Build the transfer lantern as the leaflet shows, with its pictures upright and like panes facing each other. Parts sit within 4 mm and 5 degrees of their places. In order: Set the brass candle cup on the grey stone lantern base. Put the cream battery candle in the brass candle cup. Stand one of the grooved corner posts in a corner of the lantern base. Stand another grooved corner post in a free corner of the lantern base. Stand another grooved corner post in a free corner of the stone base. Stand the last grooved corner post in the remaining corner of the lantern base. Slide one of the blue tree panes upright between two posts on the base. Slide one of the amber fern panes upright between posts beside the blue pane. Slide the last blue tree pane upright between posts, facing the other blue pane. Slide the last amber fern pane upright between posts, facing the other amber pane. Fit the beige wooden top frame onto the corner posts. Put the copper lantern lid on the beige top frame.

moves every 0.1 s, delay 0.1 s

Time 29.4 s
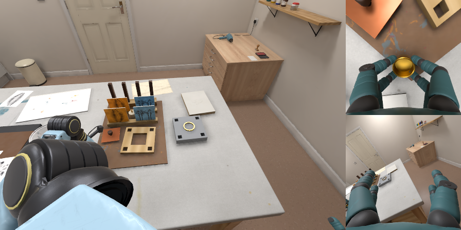C545 R596596265502516599590543491112t519434631i519566631m481566631r481434631e551613154 L419651338508599509578500437027t519522630i519479630m481481630r481520630e413601257 E545545

L509473503500502500500t500485495i500525489m500523490r500476489
L518465507500503500500
L532467512500505500500
L545476518500507500500
L559487523499509500500
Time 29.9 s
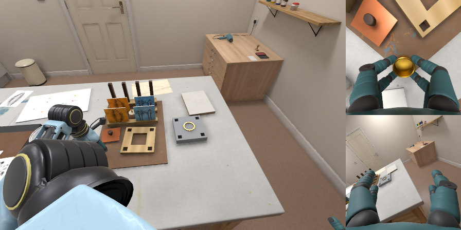C545 R596596266502516599590543491112t519434631i519566631m481566631r481434631e552613154 L425641341508599509575500434027t519522629i519479630m481481630r481520630e412601260 E545545

L569494528500510500500
L575497530500511499500e497498561
L577498531500511499500e498492566
L578499530500512499500e504490570
L578499530500512499500
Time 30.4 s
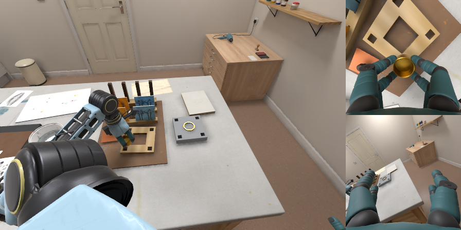C545 R596596265502516599590543491112t519434631i519566631m481566631r481434631e551613154 L450638350508599507566500425027t519522629i519479630m481481630r481520630e411601281 E545545

L578499530501512499500
L578498531501512499500
L578498531501511499500
L577498531501511499500
L577498531501511498500
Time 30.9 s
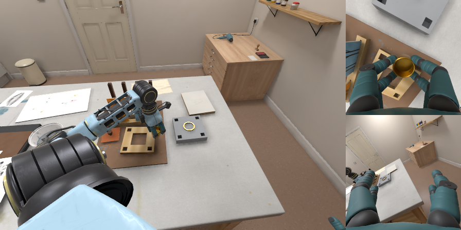C545 R596596265503516599590543491112t519434631i519566631m481566631r481434631e551613153 L484639364509599505552499415027t519522629i519479630m481481630r481520630e421598309 E545545

L576497531501512498500
L571497528501511498500
L563497524501510498500
L550499518502508499500t499486495i501525489m501522490r501476489
L537502513502506499500
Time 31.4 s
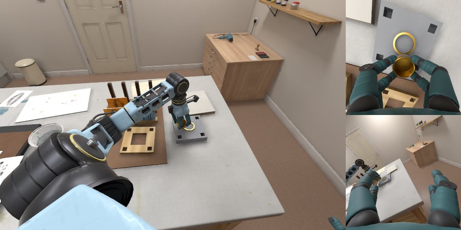C545 R596596265503516599590543491112t519434631i519566631m481566631r481434631e551613153 L512639375510599503539499408027t519522629i519479630m481481630r481520630e446598325 E545545

L522506507
L511509503
L505508500
L502505499
hold
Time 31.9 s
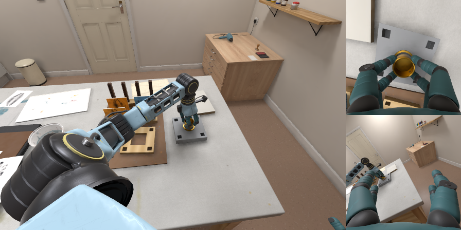C545 R596596265502516599590543491112t519434631i519566631m481566631r481434631e551613153 L519641378511599504536500407027t519522629i519479630m481481630r481520630e455598327 E545545

L500500499
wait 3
Li501525488m501522490r501475489
L499498498
hold
Li501525488m501523490r501475488
hold
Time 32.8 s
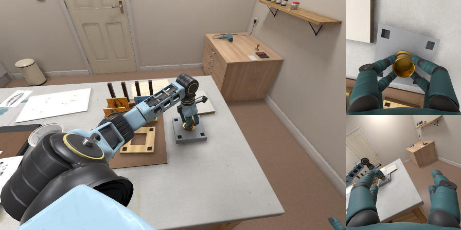C545 R596596265502516599590543491112t519434631i519566631m481566631r481434631e551613153 L519641378511599504536500407027t519522629i519480630m481481630r481520630e455598327 E545545

Lt499485495i501526488m501523490r501475488
Li501526488m501523490r501475488
Li501526488m501523489r501475488
L500500499i501526488m501523489r501475488
L500503499i501526488m501523490r501475488
L499505499501500500500i501526488m501523490r501475488
L499506500i501526488m501523490r501475488
L499505500i501526488m501523490r501475488
L499505499i501526488m501523490r501475488
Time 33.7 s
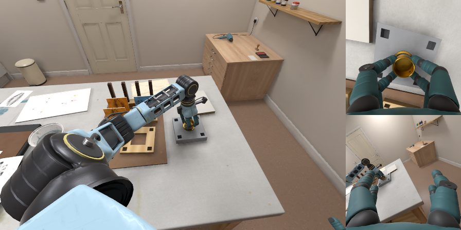C545 R596596265502516599590543491112t519434631i519566631m481566631r481434631e551613153 L519643378511599505536500407027t519522629i519480630m481481630r481520630e455598327 E545545

L500504499i501526488m501523490r501475488
L500504499i501526488m501523490r501475488
L500504499i501526488m501523490r501475488
Li501526488m501523490r501475488
Li501526488m501523490r501475489
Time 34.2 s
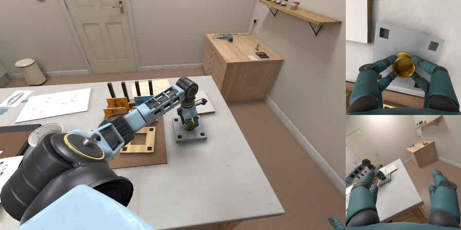C545 R596596265502516599590543491112t519434631i519566631m481566631r481434631e551613153 L520645378511599505536501407027t519522629i519480630m481481630r481520630e455599327 E545545

L499502499i501526488m501523490r501475489
L499499499i501526488m501523490r501475489
Li501526488m501523490r501475489
Li501526487m501523489r501475488
Li501526487m501523489r501475488
Li501526488m501523490r501475489
Li501526488m501523490r501475489
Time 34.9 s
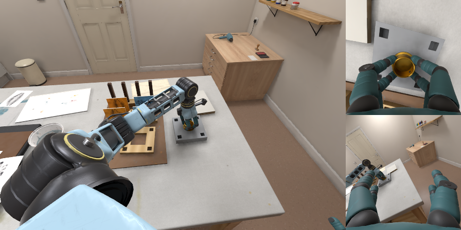C545 R596596265502516599590543491112t519434631i519566631m481566631r481434631e551613153 L519645378511599505536501407027t519522629i519480630m481481630r481520630e455599327 E545545

Lt500491498i501516494m501515495r501484494
Lt500498499i500503499m500503499r500497499
Lt500502500i500498500m500498500r500502500
Lt500504500i500497500m500496500r500503500
Lt500508500i500492500m500490500r500509500
Lt500512501i500488501m500486501r500513501
Lt499508501i500489501
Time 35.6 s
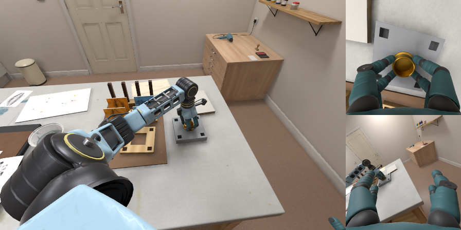C545 R596596265502516599590543491112t519434631i519566631m481566631r481434631e551613153 L519645378511599505536501407035t519526630i519475630m481476630r481524630e455599326 E545545

Li500493501m500493501r500507501
Li500498500r500502500
hold
L500497499
L500491499
L499480499
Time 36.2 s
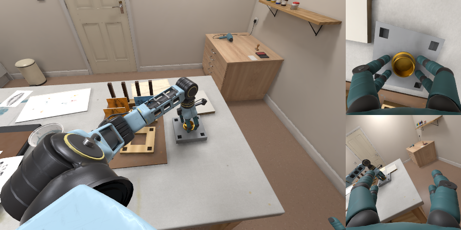C545 R596596265502516599590543491112t519434631i519566631m481566631r481434631e551613153 L519645378511599505536501407053t518535631i519466631m481465631r481534631e455599326 E545545

L498463499500499501500
L493449500500497501500t500495500i500505500m500505499r500495500
L484438503500492501500
L471439507499486501500m500505500e484476514
L456449511499478502500t500496500i500505500m500505500r500495500e469469514
